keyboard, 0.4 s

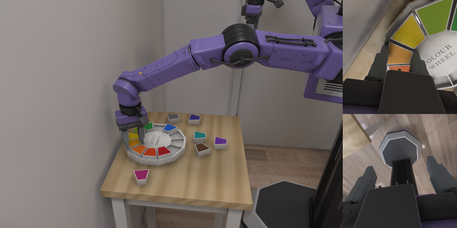R 315 312 1109, 0 100 0, 40 0 92, 94. L -132 567 750, 0 100 0, 93 0 37, 41. Camera 606, -1 52 85, 100 1 0

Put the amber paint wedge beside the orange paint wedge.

L> f1 z17
